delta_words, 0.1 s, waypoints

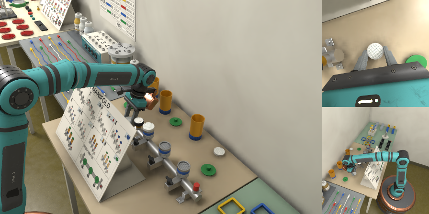R -95 879 1057, -26 95 -18, -56 0 83, 45. Base. Camera 901, 3 61 80, 100 -5 0

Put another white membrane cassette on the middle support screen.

R right 14 up 86 near 22 tipaway 0 close 3 B500500500
